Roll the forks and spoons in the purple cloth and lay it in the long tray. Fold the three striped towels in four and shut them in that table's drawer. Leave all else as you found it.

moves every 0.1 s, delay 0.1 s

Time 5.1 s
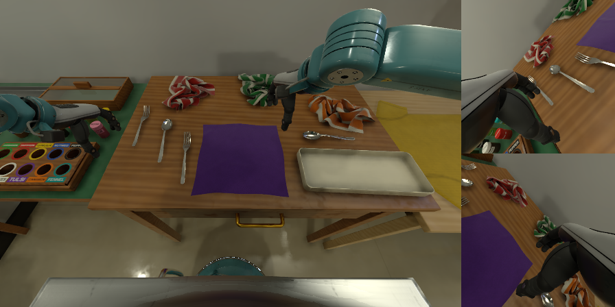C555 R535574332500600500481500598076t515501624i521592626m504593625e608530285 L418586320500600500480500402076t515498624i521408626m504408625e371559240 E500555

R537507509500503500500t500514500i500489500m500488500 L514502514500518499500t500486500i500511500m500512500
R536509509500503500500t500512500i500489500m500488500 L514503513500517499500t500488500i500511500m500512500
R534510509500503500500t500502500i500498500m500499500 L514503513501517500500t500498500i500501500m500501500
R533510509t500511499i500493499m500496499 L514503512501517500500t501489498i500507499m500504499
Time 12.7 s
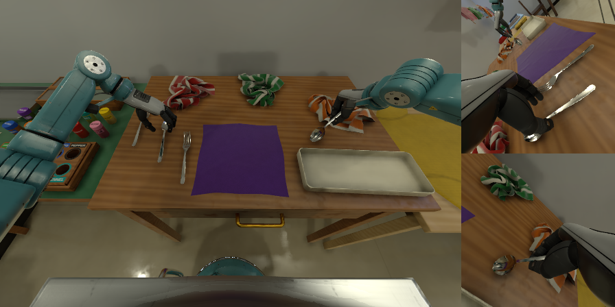C555 R585594346501600500507500600000t515542623i521551625m504548624e627539263 L443602345500600500400500496040t515481624i521426626m504426625e402568281 E500555

R497492500
R498495500
hold
R500499500
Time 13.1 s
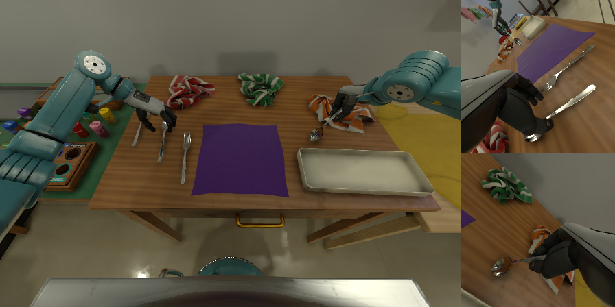C555 R584591346501600500507500600000t515542623i521551625m504548624e627538263 L443602345500600500400500496040t515481624i521426626m504426625e402568281 E500555

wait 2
R503503500
R506506500
R509509500
R510512500
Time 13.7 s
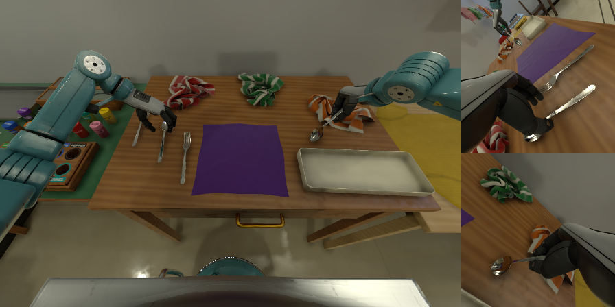C555 R586592346501600500507500600000t515542623i521551625m504548624e627538263 L443602345500600500400500496040t515481624i521426626m504426625e402568281 E500555

R510514499
R509514499
R508514500
R507516500
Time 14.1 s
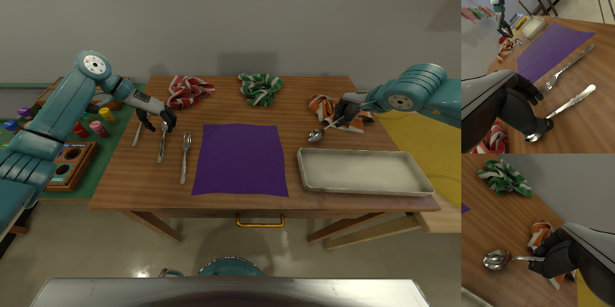C555 R590597346501600500507500600000t515542623i521551625m504548624e628540261 L443602345500600500400500496040t515481624i521426626m504426625e402568281 E500555

R506517499t501506498e501501498
R505517499t501507498
R503516500i500494498
R501516500
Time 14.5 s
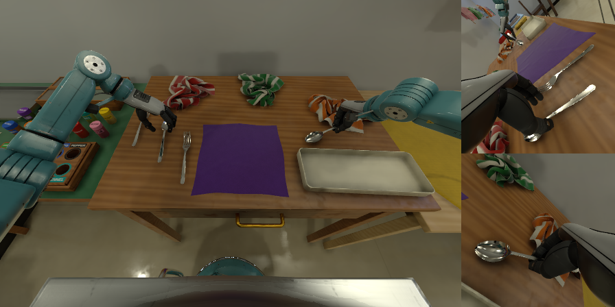C555 R592604346501600500507500600000t515542623i521551625m504548624e628541260 L443602345500600500400500496040t515481624i521426626m504426625e402568281 E500555

R501513500t501508497m500497499
R500508500i499493497
Rt501509497
R500501500
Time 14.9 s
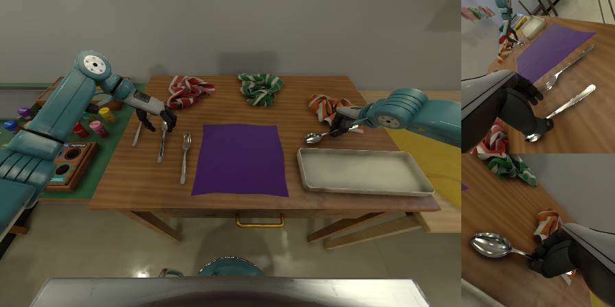C555 R593610346501600500507500600000t515542623i522551625m504548624e628543261 L443602345500600500400500496040t515481624i521426626m504426625e402568281 E500555

R500500500i499493497
Rt502511496i499492497m501497499
Rt501508497i499494498
Rt500503499i499498499m500499499
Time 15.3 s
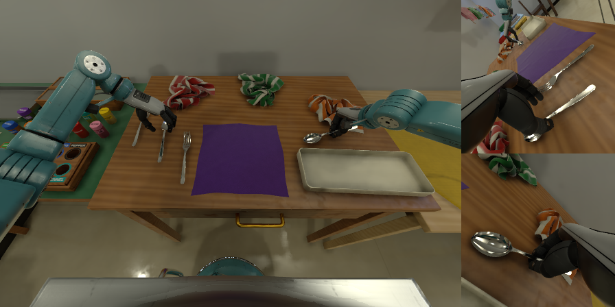C555 R593610346501600500507500600000t515542623i522550625m504548625e628543261 L443602345500600500400500496040t515481624i521426626m504426625e402568281 E500555

Rt500499500i500501500m500501500
Rt500499500m500502500
Rt500498500i500502500m500502500
Rt500497500i500502500m499503500
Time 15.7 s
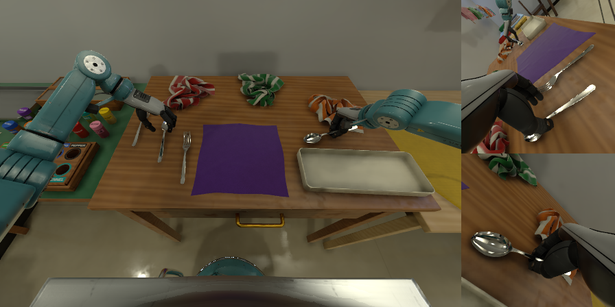C555 R593610346501600500507500600000t515541624i522552625m504549625e628543261 L443602345500600500400500496040t515481624i521426626m504426625e402568281 E500555

Rt500494500i500506499m499508500
Rt500488501i500511500m500512500
Rt500487500i500513500m500512500
Rt500492501m500511501
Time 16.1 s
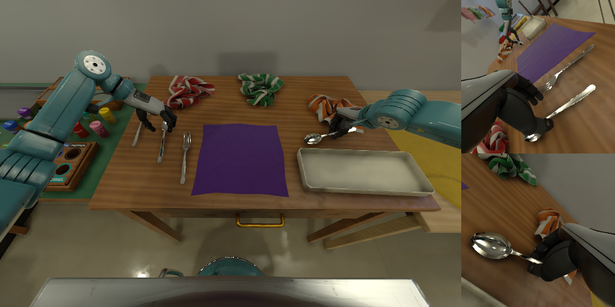C555 R593610346501600500507500600008t515535624i522558625m504557625e628543261 L443602345500600500400500496040t515481624i521426626m504426625e402568281 E500555

Rt500497500
Rt500499500
Ri499500500
hold
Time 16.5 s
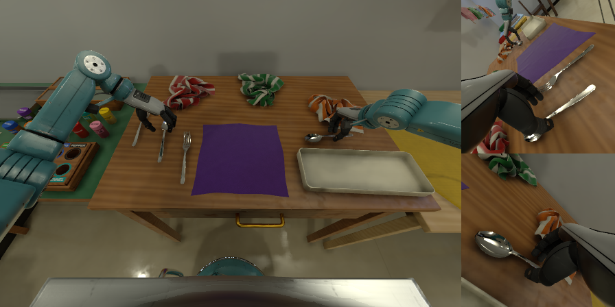C555 R593610346501600500507500600025t515527624i522567625m504567625e628543261 L443602345500600500400500496040t515481624i521426626m504426625e402568281 E500555

hold
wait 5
R497500500500498500500
R494500499500496500500
R491500498500493501500
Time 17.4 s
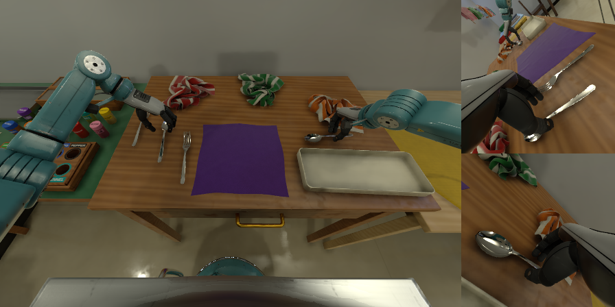C555 R592610346501600500506500600026t515526624i521567625m504567625e628543261 L443602345500600500400500496040t515481624i521426626m504426625e402568281 E500555

R489500498500491501500
R488500498500491500500
R488500498500491500500
R491500498500493500500
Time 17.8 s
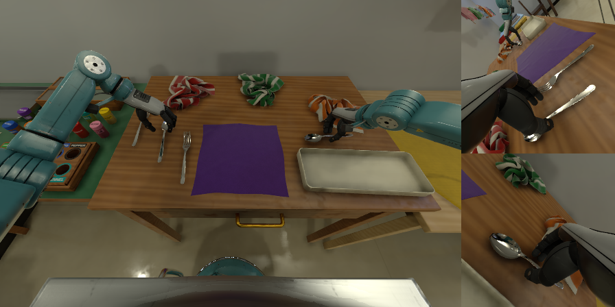C555 R588610345500600500494500600026t515526624i521567625m504567625e628543261 L443602345500600500400500496040t515481624i521426626m504426625e402568281 E500555

R494500499500495500500
R496500499
hold
hold
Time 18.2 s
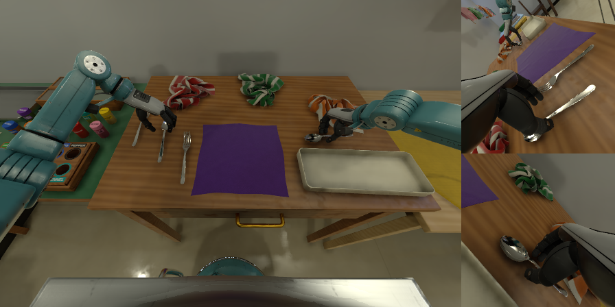C555 R585610344500600500486500599026t515526624i521567625m504567625e627543262 L443602345500600500400500496040t515481624i521426626m504426625e402568281 E500555

hold
hold
hold
R501500500
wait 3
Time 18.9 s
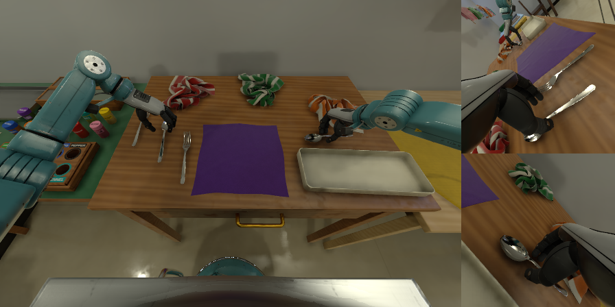C555 R585610344500600500487500599026t515526624i521567625m504567625e627543262 L443602345500600500400500496040t515481624i521426626m504426625e402568281 E500555

Rt500505500i500496500m500495500
hold
Ri500496500m500494500
Rt500504500i500496500m500494500
Ri500496500m500494500
